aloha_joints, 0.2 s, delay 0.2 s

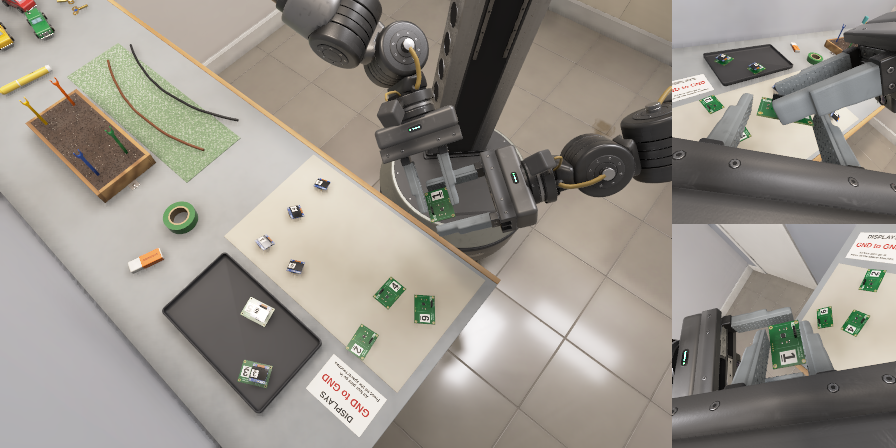R joints 87 64 -119 129 -3 -46 -60, 543 -288 1014, 79 25 -56, 5 -94 -35, 34. L joints 57 -9 -67 59 -36 4 -138, 544 -281 995, 5 -94 -34, -100 -5 0, 65. Torso joints 807. Camera 845 -426 1556, -45 -2 -89, 5 100 -4
[0.992, -0.151, -1.169, 1.027, -0.623, 0.063, -2.401, 0.59, 1.524, 1.125, -2.084, 2.254, -0.058, -0.810, -1.040, 0.31, 0.807]

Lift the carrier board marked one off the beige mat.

[0.996, -0.171, -1.177, 0.994, -0.613, 0.073, -2.408, 0.59, 1.523, 1.126, -2.084, 2.254, -0.057, -0.809, -1.041, 0.00, 0.807]
